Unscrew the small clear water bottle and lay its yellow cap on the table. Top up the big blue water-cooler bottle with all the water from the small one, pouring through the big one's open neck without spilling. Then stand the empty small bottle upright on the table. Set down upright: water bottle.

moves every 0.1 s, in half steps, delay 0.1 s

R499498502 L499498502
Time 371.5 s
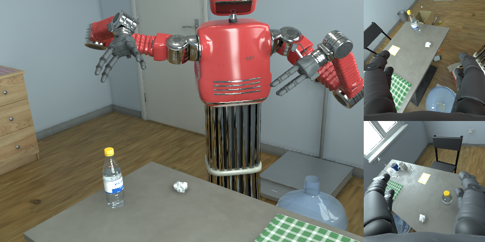C521 R444576563501550413405528515126t518426647i518574647m482574647r482426647e403567682 L574602571418558496517530594126t518574647i518426647m482426647r482574647e657625621

R500498500502502497500t500504500i500496500m500496500r500504500
R500498500503504492500t500507500i500493500m500493500r500507500
R501500498505510484500t500510500i500491500m500491500r500509500
R501502498509516475500t500510500i500490500m500490500r500510500
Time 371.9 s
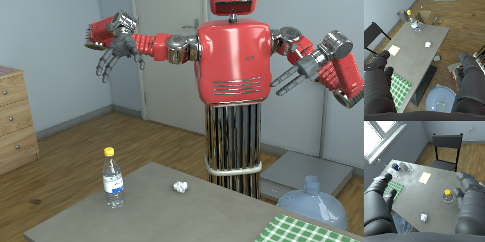C521 R444576563501551414407532518120t518432647i518568647m482568647r482432647e402568681 L574602571418558496517530594126t518574647i518426647m482426647r482574647e657625621

R500504496513522465500t500508500i500490500m500490500r500510500
R498506492515530458500t500506500i500489500m500489500r500511500
R498510489520538451500t500505500i500489500m500489500r500511500
R497512486521544445500t500506500i500489500m500489500r500511500
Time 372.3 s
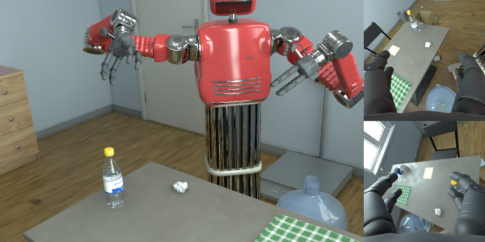C521 R444578562500561421429556543094t518443647i518553647m482553647r482447647e401572671 L574602571418558496517530594126t518574647i518426647m482426647r482574647e657625621

R498514484523550441500t500507500i500489500m500489500r500511500
R496516483525554442500t500508500i500489500m500489500r500511500
R493520481524558444500t500508500i500489500m500489500r500511500
R491522480524560449500t500508500i500495500m500495500r500505500
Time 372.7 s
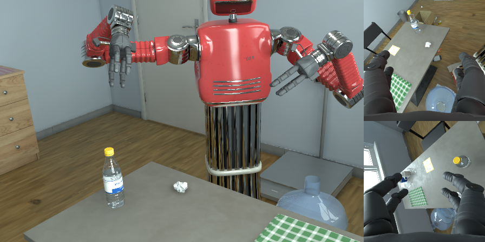C521 R444582558501573431473566570074t518451647i518542647m482542647r482458647e402580658 L574602571418558496517530594126t518574647i518426647m482426647r482574647e657625621

R490524479524562451500t500508500i500495500m500495500r500505500e520534428 L501496503
R488528478525564454500t500508500i500496500m500496500r500504500
R485532479523566457500t500504500
R485536479524570459500t500505500
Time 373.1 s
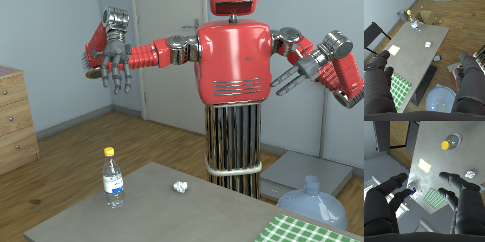C521 R441589554501584445531552580058t518461647i518535647m482535647r482465647e406588643 L574602571418558496517530594126t518574647i518426647m482426647r482574647e657625620

R482538479524570463500t500503499i500495499m500495499r500505499
R482542479524572466500t500509498i500488497m500488497r500512497e517510466
R481546481522572469500t500501500i500500499m500500499r500500499e512504477
R479550481523574472500t500500501i500504501m500504501r500496501e511500479
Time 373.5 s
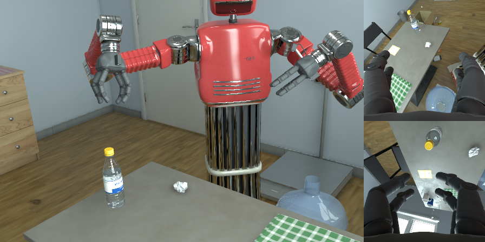C521 R437598549500592461580523556043t518468646i518528645m482528645r482472645e410592634 L574602571418558496517530594126t518574647i518426647m482426647r482574647e657625620

R476554485523576475500e510500480
R478558483523578479500t500499500e512502477
R478560486522578484500e511504483
R478560490521576485500e513506480
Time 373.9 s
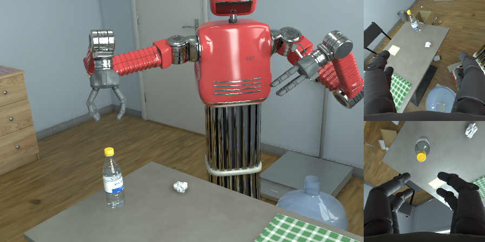C521 R432613546500598480600500499051t518466647i518533647m482533647r482467647e413592628 L574602571418558496517530594126t518574647i518426647m482426647r482574647e657625620

R478560493522574488500e515514481
R481556493519564493500e513506480
R485546493517554496500e511500483
R488536497513544499500
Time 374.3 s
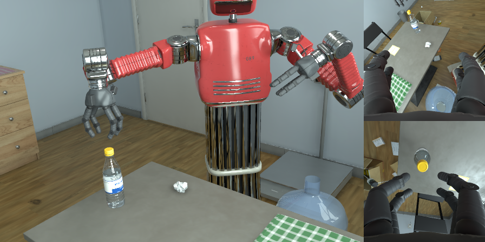C521 R428624544500600494589497455051t518466647i518533647m482533647r482467647e415594625 L574602571418558496517530594126t518574647i518426647m482426647r482574647e657625621

R492526502507532500500
R494518501504522500500
R497508501503512499500
R499500502
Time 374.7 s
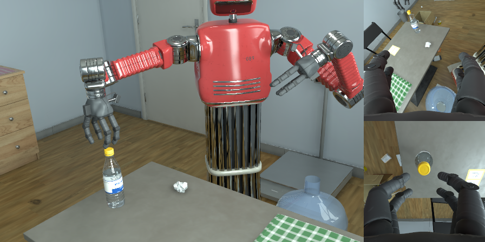C521 R426630544500600500577500436051t518466647i518533647m482533647r482467647e417595622 L574602571418558496517530594126t518574647i518426647m482426647r482574647e657625621

R499496502500500500500
hold
hold
hold
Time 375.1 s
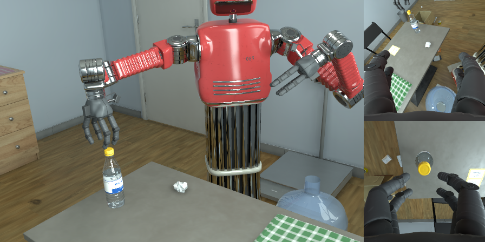C521 R426630544500600500577500436051t518466647i518533647m482533647r482467647e417595622 L574602571418558496517530594126t518574647i518426647m482426647r482574647e657625621

hold
R501494503
hold
hold
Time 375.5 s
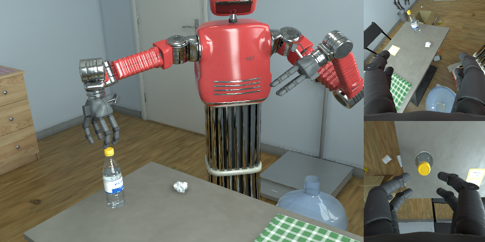C521 R426630544500600500577500436051t518466647i518533647m482533647r482467647e417594622 L574602571418558496517530594126t518574647i518426647m482426647r482574647e657625621

R501498503i500499500m500499500r500501500
R501508503t500504500i500496500m500496500r500504500
R501522503t500505500i500495500m500495500r500505500
R500534504t500505500
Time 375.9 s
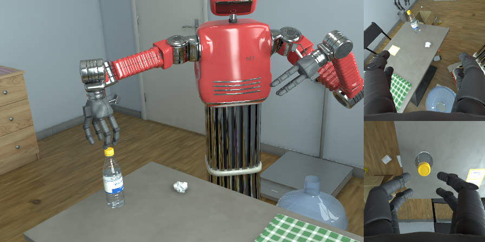C521 R426631544500600500577500436048t518468647i518532647m482532647r482468647e417595623 L574602571418558496517530594126t518574647i518426647m482426647r482574647e657625621

R498538503i500494499m500494499r500506499
R499534502t500509498i500486497m500486497r500514497
R499524502t500501500i500500499m500499500r500500499
R501510503i500504501m500504501r500496501
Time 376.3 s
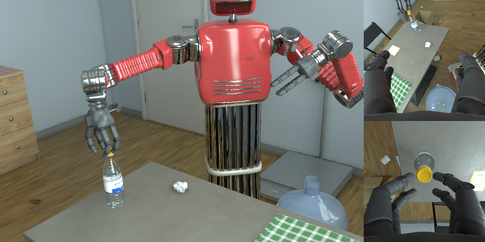C521 R426640545500600500577500436030t518475646i518522645m482521645r482479645e416598624 L574602571418558496517530594126t518574647i518426647m482426647r482574647e657625621

R501502503i500507501
hold
Rt500502500i500498500m500498500r500502500
Rt500505500i500495500m500494500r500505500
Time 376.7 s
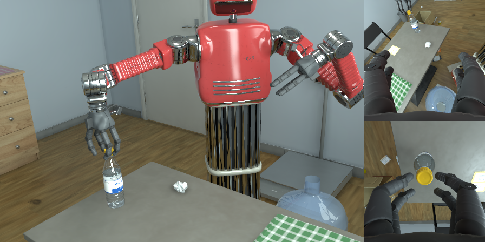C521 R426640545500600500577500436039t518473647i518528646m482527647r482473647e416598625 L574602571418558496517530594126t518574647i518426647m482426647r482574647e657625621

Rt500505500r500505500
Rt500505500i500495500m500495500r500505500
Rt500505500i500495500m500494500r500505500
Rt500502500i500495500m500494500r500505500
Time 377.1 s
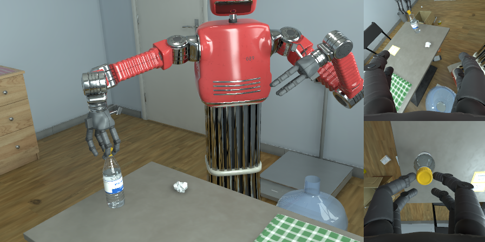C521 R426640545500600500577500436029t518478647i518523647m482520647r482479647e416598625 L574602571418558496517530594126t518574647i518426647m482426647r482574647e657625621

Rt500499500i500501500m500494500r500505500
Rm500494500r500505500
Rm500494500r500505500
Rt500501500m500494500r500505500
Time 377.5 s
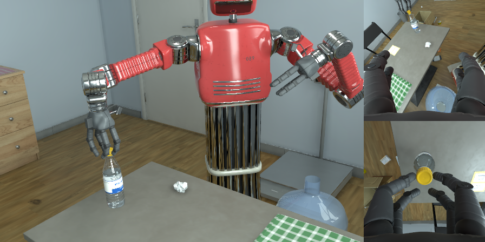C521 R426640545500600500577500436030t518477647i518524647m482514647r482484647e416598625 L574602571418558496517530594126t518574647i518426647m482426647r482574647e657625621

Rm500494500r500506500
Rm500494500r500506500
Rm500494500r500506500
Rr500506500
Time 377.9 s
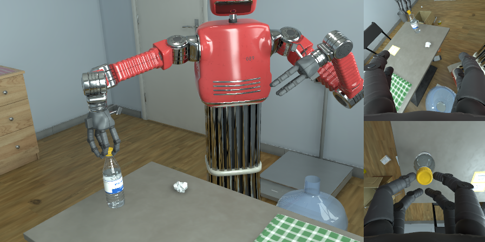C521 R426640545500600500577500436030t518478647i518524647m482506647r482491647e416598625 L574602571418558496517530594126t518574647i518426647m482426647r482574647e657625621

Rt500507498i500491498m500491496r500508496
Rt500520492i500473489m500475484r500524485
Rt500530485i500460478m500463471r500537472
Rt500532483i500457474m500460467r500539469
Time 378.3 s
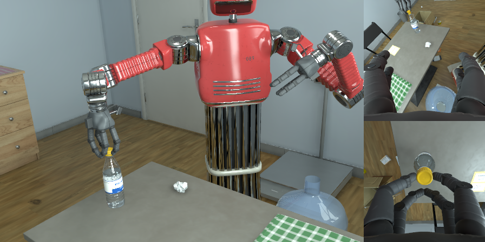C521 R426641545500600500577500436024t518481646i518521646m482504646r482494645e416598625 L574602571418558496517530594126t518574647i518426647m482426647r482574647e657625621

R499494502i500457475m500461468r500539470
R499482502m500461469
R499468502
R503450502
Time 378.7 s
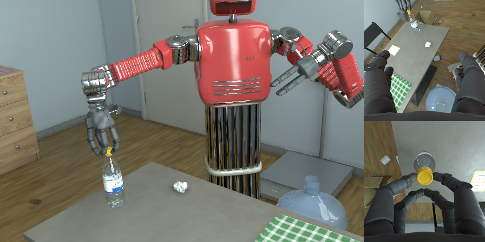C521 R426638545500600500577500436024t518481646i518521646m482503645r482494645e416597624 L574602571418558496517530594126t518574647i518426647m482426647r482574647e657625620

R509438504500498500500
R528436504500492500500
R553446506502486501500e508474484
R580464509502478501500e507472485
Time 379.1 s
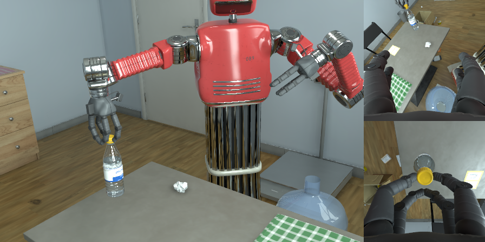C521 R432627545500600500580500440024t518481646i518521646m482503645r482494645e418593622 L574602571418558496517530594126t518574647i518426647m482426647r482574647e657625620

R597484512500474500500e508484488 L501500503t500498500i500502500m500502500r500498500
R606496513501472498500e515496481 L493510503501496503500t500495500i500505500m500505500r500495500
R607498512501472498500e518488476 L484524502504490505500t500492500i500508500m500508500r500492500
R607498512501470498500 L474544500508484510500t500490500i500510500m500510500r500490500
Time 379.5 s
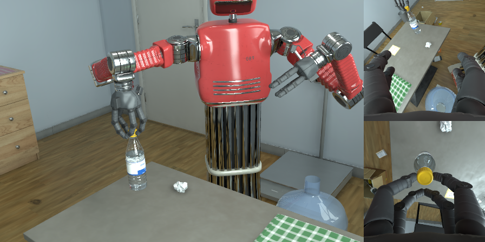C521 R454626547499600500591501458024t518481646i518521646m482503645r482494645e420590618 L572605571418556494513528595121t518569647i518431647m482431647r482569647e656628622

R604494512501472498500e528494468 L464558501509480515500t500490500i500510500m500510500r500490500
R603496514501472498500e532488466 L456570502511476516500t500492500i500510500m500510500r500490500
R603496514501472498500e535488463 L456576502511474516500t500494500i500504500m500504500r500496500
R605496515501472498500e534480465 L456576502512472518500t500496500i500504500m500504500r500496500
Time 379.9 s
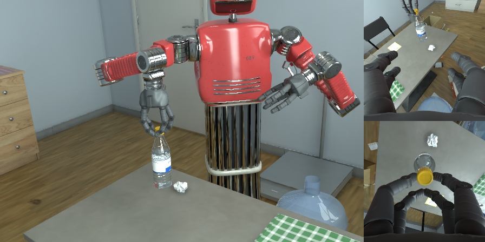C521 R474626549499600500597501476024t518481646i518521646m482503645r482494645e425589612 L564617571414549486496522597099t518558647i518442647m482442647r482558647e654637629

R603496514500472500500e542484460 L455576500512472518500t500498501i500513501m500513501r500487501
R604494512498470499500e548494459 L454576501511474516500t500504500i500501500m500501500r500499500
R603494514501470498500e552488460 L454574501511474516500t500501499i500499499m500499499r500501499
R603494514501472498500e556478460 L456570502511474516500t500499499i500495499m500495499r500505499
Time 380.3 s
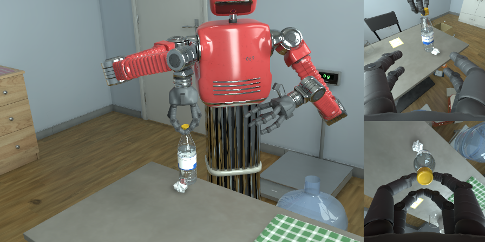C521 R497626551499600500600501498024t518481646i518521646m482503645r482494645e434586603 L555634570412539472475511596093t518557647i518448647m482448647r482552647e649652641

R601494513501474498500e561484461 L460566503510476514500
R588494514500476500500 L470552502507482512500
R576494511500480500500 L478536500506488509500
R552494507499486497500 L490514501502492504500
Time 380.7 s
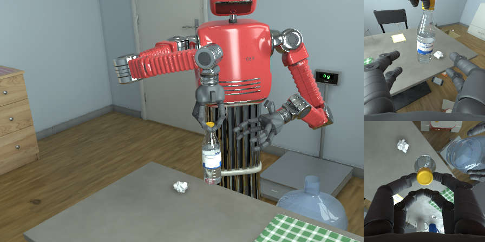C521 R519626554499600500598501518024t518481646i518521646m482503645r482494645e450583594 L547648569414532461459500591094t518555646i518445647m482445647r482555647e639663654

R533496507501490498500 L495502504
R516494505
R505494503500498500500
hold
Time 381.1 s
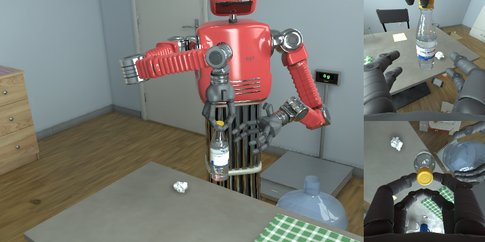C521 R524626554500600501597500523024t518481646i518521646m482503645r482494645e453583592 L546649570414532459457500590094t518555646i518445647m482445647r482555647e638663655

hold
hold
hold
L501496503
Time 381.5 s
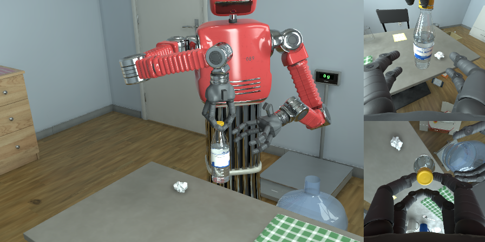C521 R524626554500600500597500523024t518481646i518521646m482503645r482494645e453583592 L546649570414532460457500590094t518555646i518445647m482445647r482555647e638663655

L501494503
hold
hold
hold
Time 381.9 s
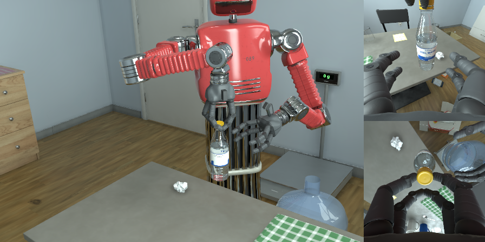C521 R524626554500600500597500523024t518481646i518521646m482503645r482494645e453583592 L546648570414532460457500590094t518555646i518445647m482445647r482555647e638663655

L489500498t500496500i500501500m500501500r500499500
L477506492t500492501i500507501m500507501r500493501
L459514483t500497500i500502500m500502500r500498500
L446518477t500499500i500504500m500504500r500496500
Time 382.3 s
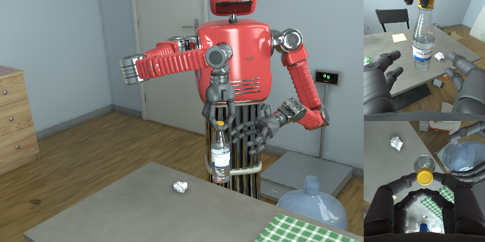C521 R524626554500600500597500523024t518481646i518521646m482503645r482494645e453583592 L541650567414532460457500590085t518550647i518449647m482449647r482551647e635664653

L441518477t500495500i500510500m500510500r500490500e449502476
L444514476t500502500i500499500m500499500r500501500e449500479
L451510480500500500500t500503500e456498479
L459506483e464498479
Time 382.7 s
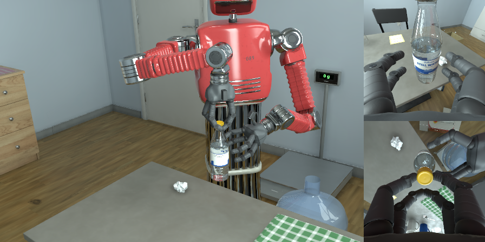C521 R524626554500600500597500523024t518481646i518521646m482503645r482494645e453583592 L530654562414532460458500591081t518550647i518452647m482452647r482548647e626664649

L465502484e469498482
L472500489t500497500i500501500m500501500r500499500e475496487
L486498496t500493500i500504500m500504500r500496500e487498494
hold
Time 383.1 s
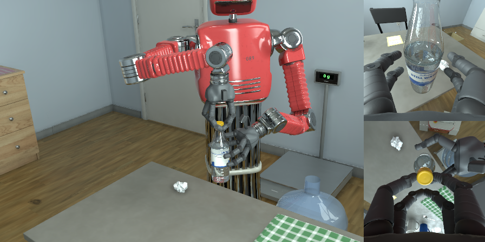C521 R524626554500600500597500523024t518481646i518521646m482503645r482494645e453583592 L523655559414532460458500591085t518550647i518449647m482449647r482551647e620663645

Lt500497500i500504500m500504500r500496500
Li500504500m500504500r500496500
Li500504500m500504500r500496500
Lt500499500i500505500m500505500r500495500
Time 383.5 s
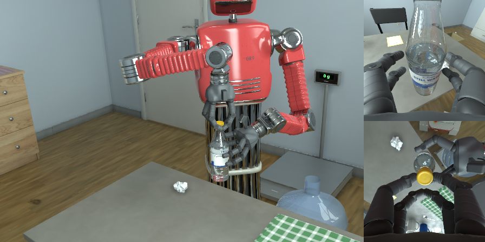C521 R524626554500600500597500523024t518481646i518521646m482503645r482494645e453583592 L523655559414532460458500591076t518546647i518454647m482454647r482546647e619663645

Lt500498500i500505500m500505500r500495500
Lt500496500i500505500m500505500r500495500
Li500505500m500505500r500495500
Lt500496500i500505500m500505500r500495500
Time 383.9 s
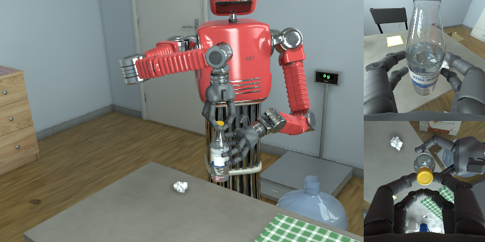C521 R524626554500600500597500523024t518481646i518521646m482503645r482494645e453583592 L523655559414532460458500591067t518543647i518459647m482459647r482541647e619663645

Lt500495500i500505500m500505500r500501500
Lt500495500i500505500m500500499r500502500
Lt500495500i500505500m500499500
Lt500499500i500501500m500501500r500499500
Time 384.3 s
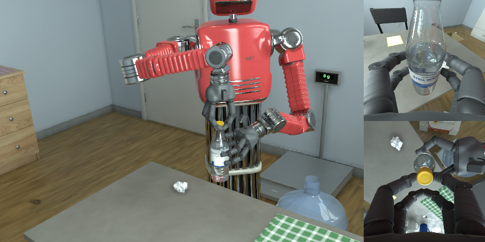C521 R524626554500600500597500523024t518481646i518521646m482503645r482494645e453583592 L523655559414532460458500591057t518538647i518464647m482462646r482540647e619663645

Lt500487498i500519496m500520497r500481497
Lt500475493i500536487m500538488r500463489
Lt500465488i500548479m500547480r500452481
R501494503500498500500 Lt500467488i500546479
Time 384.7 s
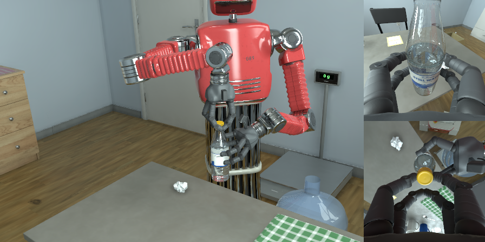C521 R524626554500600500597500523024t518481646i518521646m482503645r482494645e453583592 L523655559414532460458500591050t518534646i518468646m482467646r482536646e619663645

R502494501500490500500 L499496502500502500500r500455482
R503494502500478500500 Lt500470489
R504496505500462500500 L501498503500504500500
R506496506500448500500t499530485i500456474 L501498503500506500500
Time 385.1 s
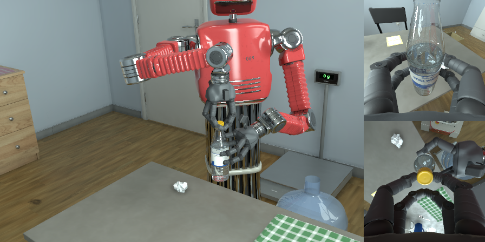C521 R524626554500600500594500534024t519481646i518521646m482503645r482494645e453583592 L523655559414533461458500591049t519533646i518468646m482467646r482535646e619663645

R507494507500436500500 L501496503500506500500
R509494508500424500500 L501496503499508502500
R509494513500412500500 L501496503499510502500
R509494515500400500500 L502496501498510499500
